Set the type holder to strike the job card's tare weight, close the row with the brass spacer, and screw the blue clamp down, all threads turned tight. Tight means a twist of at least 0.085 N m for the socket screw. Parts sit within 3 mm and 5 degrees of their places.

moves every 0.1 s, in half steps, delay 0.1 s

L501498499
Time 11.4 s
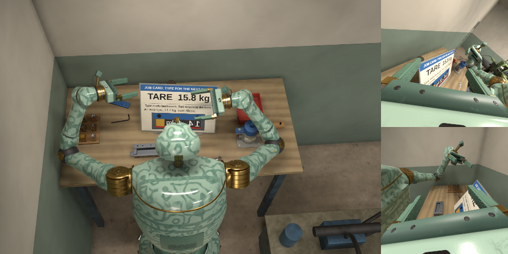C560 R512887497401509487486482597110e609933475 L446881518588524541547466419110e376924455

R506500503503504492500
R514502506510508479500
R521504510517514466500
R528506514521518456500
R531506517522520452500 L499500499
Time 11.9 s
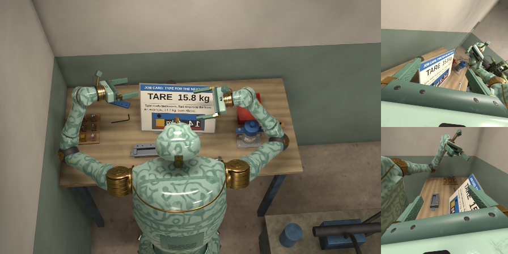C560 R516888499404528496489476596110e612926475 L446881518588524541547466419110e376924455

R534506520524522453500
R537504520524522453500
R537504520525522455500
R537502520527524456500
R538500518527524456500
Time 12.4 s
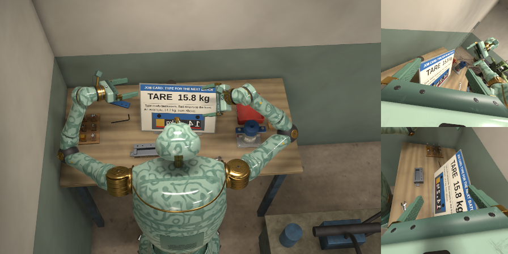C560 R525889504426562524494458590110e618905475 L446881518588524541547466419110e376924455

R540498520527524456500
R538496518528524457500
R537496520530524459500
R538494518531524460500
R534494517528522466500
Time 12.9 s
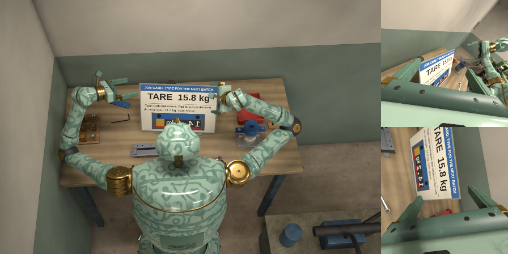C560 R535889510462574555493438578110e617889474 L446881518588524541547466419110e376924455

R527494513521518473500
R518496507514512483500
R508498503507506490500
R504500499503502494500
R501498499501500499500
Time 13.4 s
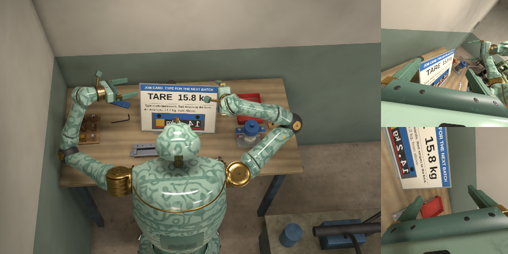C560 R540888513483570570489428569110e616880473 L446881518588524541547466419110e376924455

hold
hold
B500499501
B500491510
B499477526
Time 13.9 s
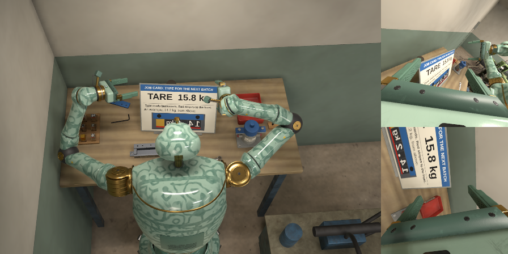C560 R540888513482570570489428569110e616880473 L446881518588524541548466419110e376924455

B499463541
B499455549
B499453551
B499458547
B500468536
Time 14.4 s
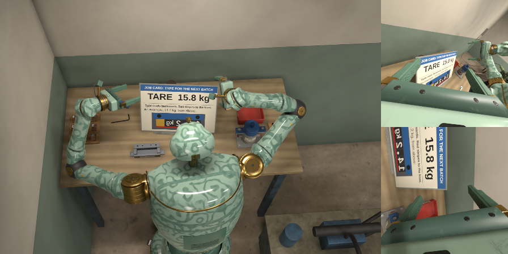C560 R542888519471570566479428566110e622880490 L448881509580524555560466427110e387924438

B500483520
hold
hold
R497498497
hold
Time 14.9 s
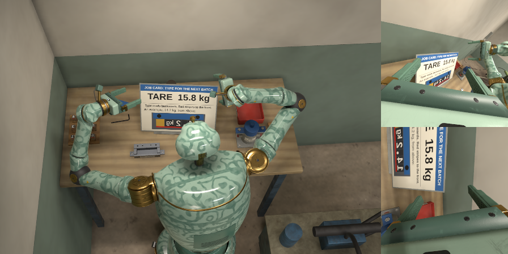C560 R541888522468570564475428565110e623880499 L447881507577524559563466431110e392924431

hold
hold
R501500499 L500500497497500500500
R510502499499502501500 L508504489483498503500
R518502499499504504500 L515508479466496506494
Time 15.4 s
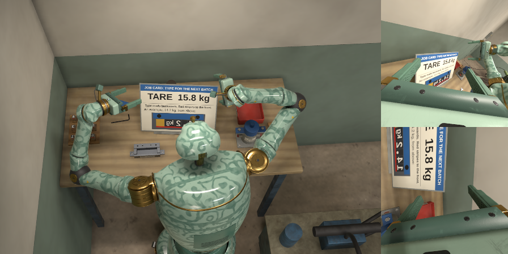C560 R541888522468570564475428565110e623880499 L448882507577525558564465431110e392924431

R527504498497508506500 L521512467452492509500
R533506501496508507500 L522514463445490510497
R537506503496510510500 L522514463443488512500
R540506503496510510500 L522514463443484514497
R541502504497510508500 L524514462443482514500
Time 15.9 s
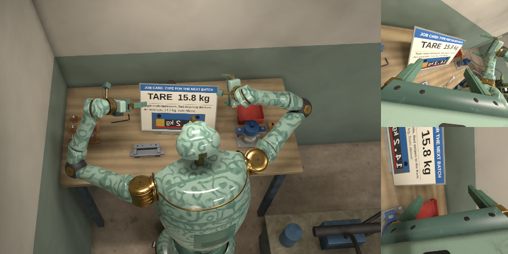C560 R549890522468569565485429569110e630884495 L453885498569556546572444459098e390911433

R542502505496510507500 L522512460445480516496
R544502507494510509500 L521512462446478517500
R544504507494510509500 L520512460449478520497
R542504505496510510500 L520510460451476521500
R541504504497510508500 L517510460452474523497
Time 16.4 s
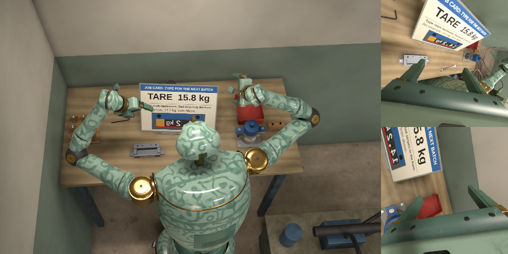C560 R561891524468570564497431573110e639889486 L459889488551583523585447503091e393896440

R542506503497510508500 L518510462453472524500
R542506500496510507500 L517510460453472527496
R542508500496510507500 L515508462458470528500
R540508500496510507500 L514508460459470530496e527446515
R541510498497510508500 L513510462462468533500e525438503
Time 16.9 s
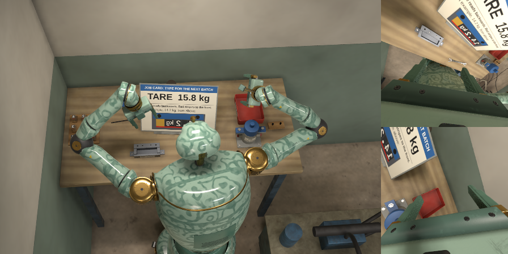C560 R572893525469570565509434575110e647894475 L464891478527596495587478544080e400882447

R542510497497508508500 L508510463463468534496e528432497
R541510496496508507500 L506508463466468537500e532428493
R541512496496510507500 L504508465469468540496e537428491
R541514496497510508500 L500512466472468543500e538436493
R541514493497508508500 L496512467473468544495e541442496
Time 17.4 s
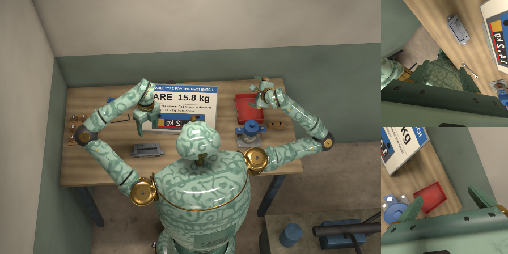C560 R584896524469569565521438576110e654897458 L465895468497594465566528569072e410861446

R540514491494508509500 L490514470478470545500e542446494
R538514493496510507500 L483516475482470547495e540454494
R538516493496510507500 L473520479487470550500e534466497
R537516491497510508500 L462524485492472551493e527476498
R537518489497510508500 L443534492497474551500e514484497
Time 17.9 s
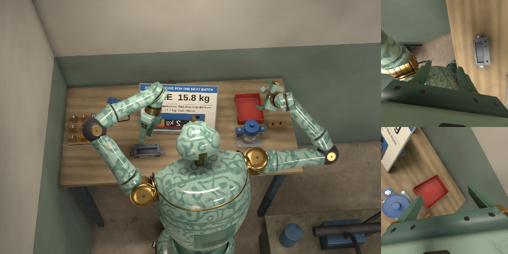C560 R593900523470570565531443576110e656899447 L461899462473581448529559576054e418852445

R535518487496508507500 L425542499506476551494
R535520487494508509500 L411546510513480544500
R535520487496510510500 L402548519517486537495
R534520486497510508500 L401548526521492527500
R532520484496510507500e497520458 L400546530523496520496
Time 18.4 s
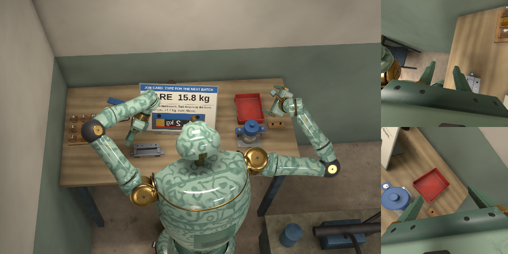C560 R602906520469569565542448575110e656903434 L439911464453570446490556582044e417850444

R532520484496510507500e494518463 L400546533524498513500
R531520486494510509500e494516463 L403546536524500510496
R528518489494510509500 L403546539525502508500
R527514490497510506500 L401544540525504506497
R520512491497506506500 L403542541525506503500
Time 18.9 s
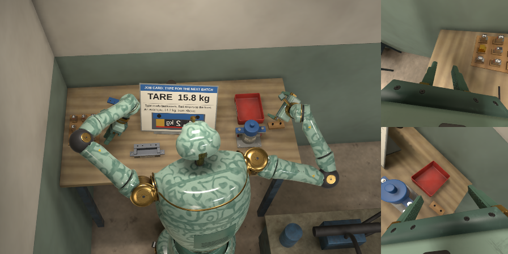C560 R611911516470570565552455572110e655907424 L413923472446574460483536592033e406858437

R516508493499504504500 L403542541527506501497
R513506496499504504500 L403542541528506500500
R510504496499504501500 L401544543528506500497
L403542544527508498500
L407542543525508500500
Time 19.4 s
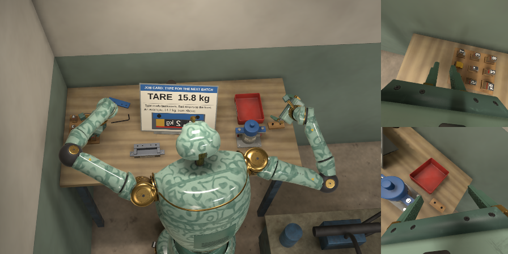C560 R614913515470570565556457571110e654908419 L387934483445581480486514598027e394870428

L422540536523506500500
L439538527517506500500
L465526516511504500500
L487514507506502500497
R501500499 L499504501503502500497
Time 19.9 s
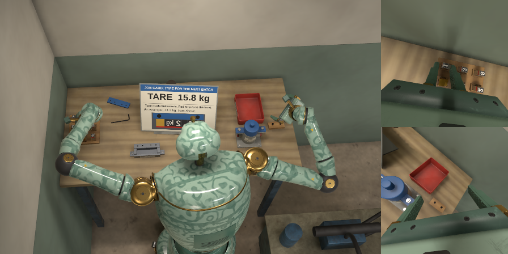C560 R614913515470570565556457571110e654908419 L371944490444583494490500599023e389881423

hold
L500500500
hold
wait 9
L489510503
L479520504
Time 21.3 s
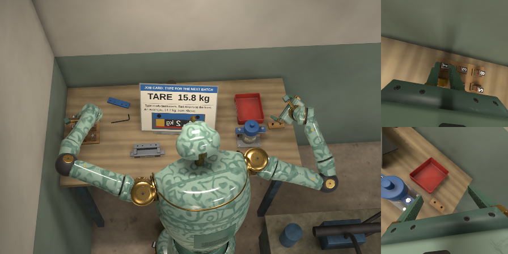C560 R614913515470570565556457571110e653908419 L371944490444583495491500600024e389882423

L479526502500498500500
L486524500
L493518499
L496514499
L496508499
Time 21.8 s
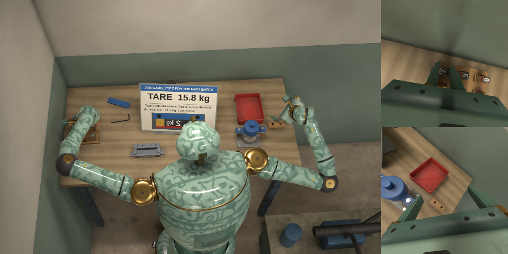C560 R614913515470570565556457571110e653908419 L367950490444583494490500599024e388885424

hold
L500500500
L501500499500500500485
hold
hold
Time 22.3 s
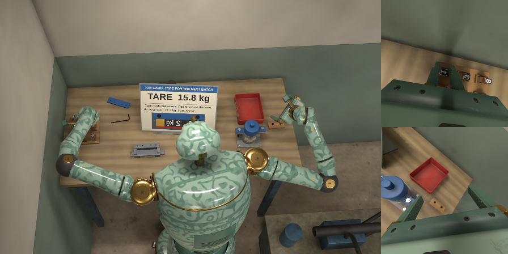C560 R614913515470570565556457571110e653908419 L366951490444583495490500599016e388885424

hold
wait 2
L500470500
L504440499
L528430494
L555442490
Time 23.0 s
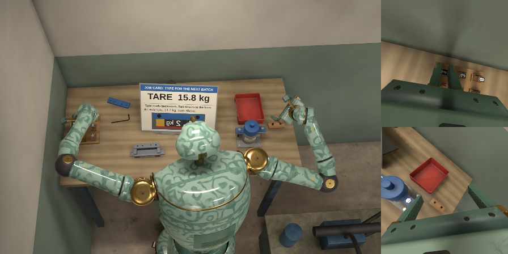C560 R614913515471570565556457571110e653908419 L367943490445583495490500599016e388883423

L578466487
L595488484
L602498483500502500500
L605500483
L603500481
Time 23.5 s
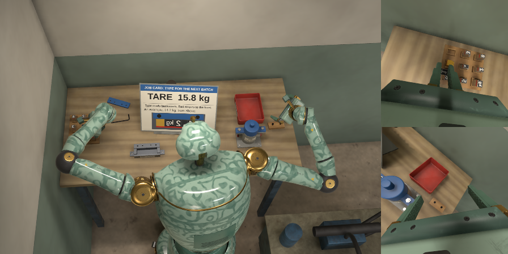C560 R614913515471570565556457571110e653908419 L390937486444583496491499600016e390877424

L603500481
L605500483499500499500e528476548
L603500481e533476552
L603498481e534486556
L603500481499500499500
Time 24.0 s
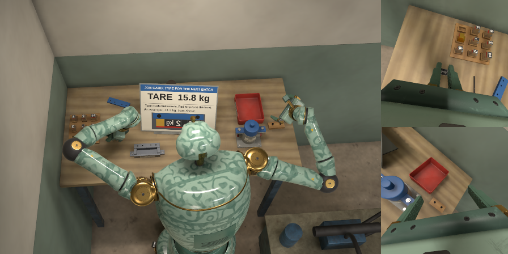C560 R614913515471570565556457571110e653908419 L417937482444583496491499600016e396872435

L605500483
L605500483
L605500483
L602500483500502500500
L603502481
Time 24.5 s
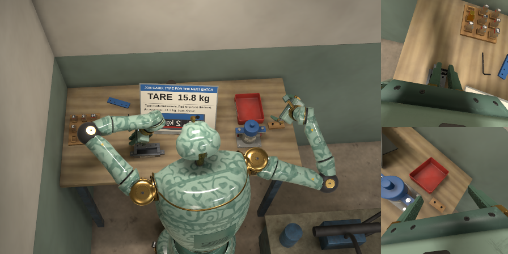C560 R614913515471570565556457571110e653908419 L444937478444583496491500600016e409871452

L599504483
L585508486
L565514488
L541514493
L517510497
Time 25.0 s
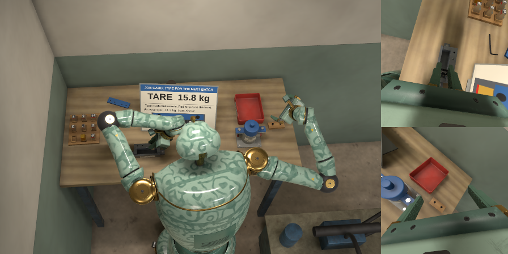C560 R614913515471570565556457571110e653908419 L465939474444582496492500600016e426874468

L504506499
hold
hold
hold
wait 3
L500514500499500499500
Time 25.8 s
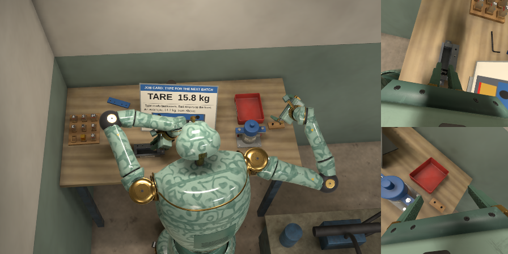C560 R614913515470570565556457571110e653908419 L467940474444583496492500600016e428876469

L500528503
L500534503
L500532500
L501528499
L501526499
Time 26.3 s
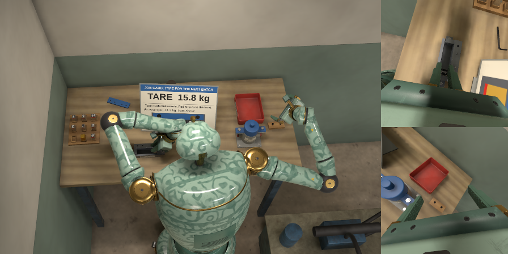C560 R614913515470570565556457571110e653908419 L467948475444583495492500600016e428881471

L501516499
L503506500
hold
L501500499
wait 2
L501500499500500500510
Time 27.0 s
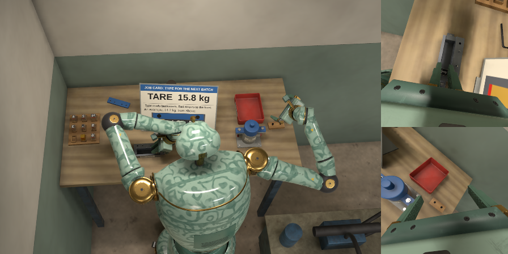C560 R614913515470570565556457571110e653908419 L467951475444583495492500600016e429883472

L501500499500500500507
hold
hold
hold
hold
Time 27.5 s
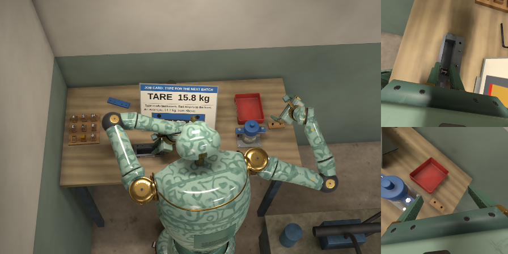C560 R614913515470570565556457571110e653908419 L467951475444583495492500600023e429884472

L493468501
L479442507
L448452521
L417478536
L400494544
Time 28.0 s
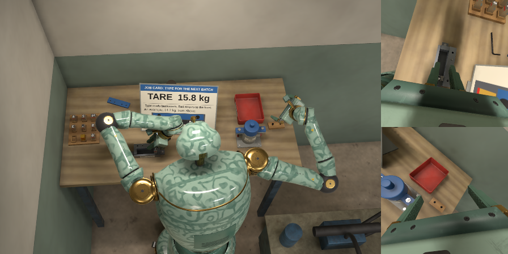C560 R614913515470570565556457571110e653908419 L460942478445583495492500600023e424876468

L397496544
L400496544
L400498544
L397498544
L396498546
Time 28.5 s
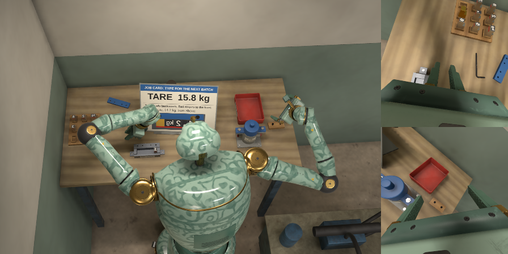C560 R614913515470570565556457571110e653908419 L430942491445583495492501600023e406873451

L398498546
L398498546
L397498544
L401498543
L414506539
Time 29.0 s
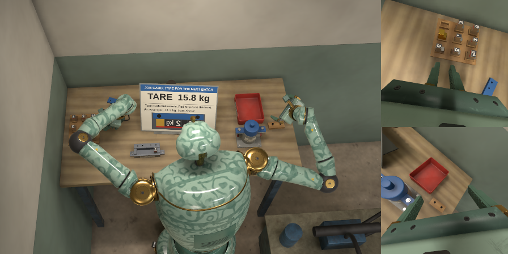C560 R614913515470570565556457571110e653908419 L405941501445583495492501600023e401875445

L434512530
L460514517
L484510507
hold
hold
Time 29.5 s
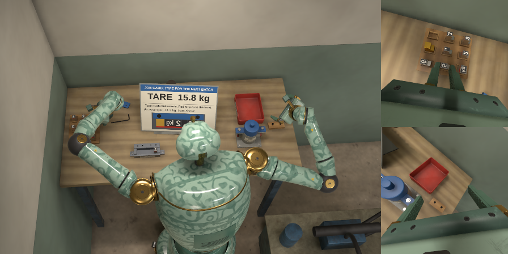C560 R614913515470570565556457571110e653908419 L393944507444583495492500600023e399879444

hold
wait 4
L490510499
L479522499500498500500
L479526499
L486524497
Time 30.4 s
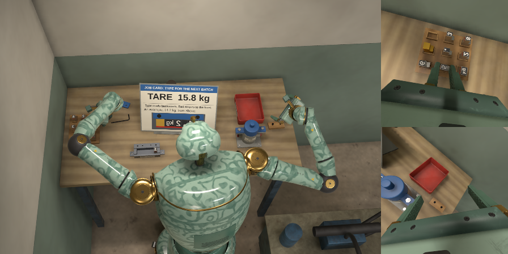C560 R614913515470570565556457571110e653908419 L391946507444583495492500600023e398880444

L493520499
L496516499
hold
L499502499
hold
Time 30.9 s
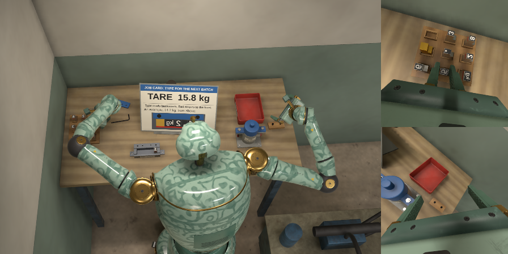C560 R614913515470570565556457571110e653908419 L389951506444583495491500600023e397883444

L500498500501500499485
hold
hold
hold
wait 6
L501468499
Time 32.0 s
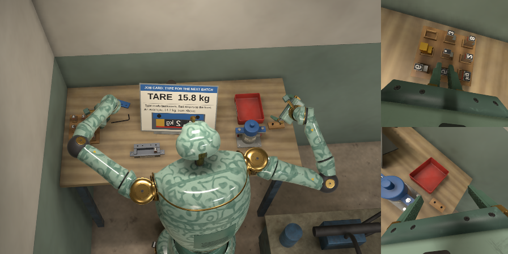C560 R614913515470570565556457571110e653908419 L389951507445583495491500600016e397883444

L504438496
L525432486
L552444476
L575466467499500501500
L590486460
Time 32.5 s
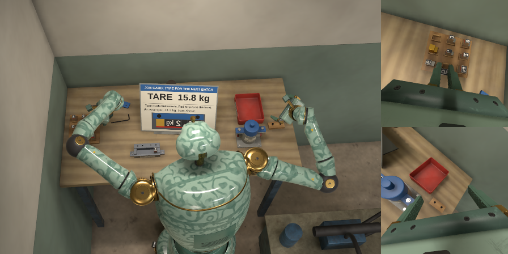C560 R614913515471570565556457571110e653908419 L396938503445583496491499600016e398876441

L596498457
L597498456
L596500457
L596500457
L596500454
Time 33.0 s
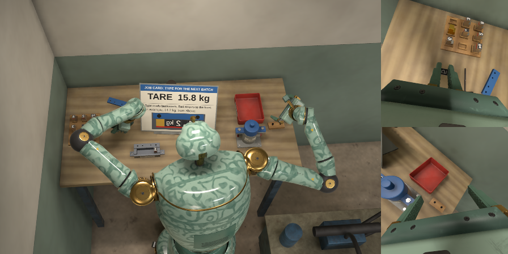C560 R614913515471570565556457571110e653908419 L422937492444583496491500600016e402872445

L595500456
L596500457499500499500
L597500459
L596500457
L595502456499500499500
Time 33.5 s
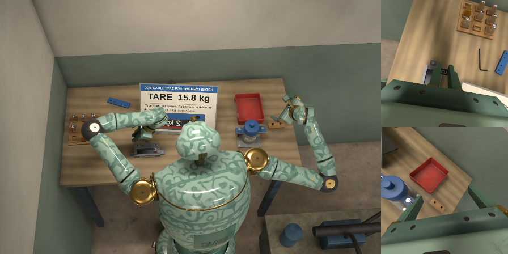C560 R614913515471570565556457571110e653908419 L447937482444583495492500600016e412871456

L579508463
L562514471
L537514483
L516510493
hold
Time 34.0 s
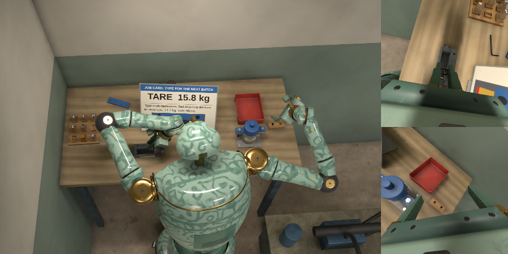C560 R614913515471570565556457571110e653908419 L463939474444583495492500600016e424875467

hold
L500500500
hold
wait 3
L501516499
L500532500501502501500
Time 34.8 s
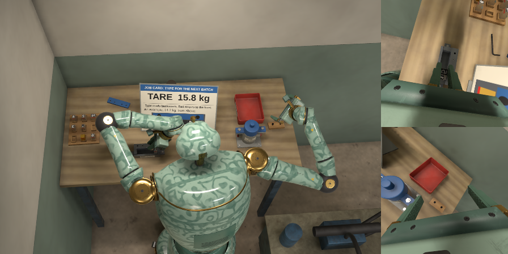C560 R614913515470570565556457571110e653908419 L463940474445583495492500600016e424875467

L500538500
L501536499
L501530499
L501524499
L503514500
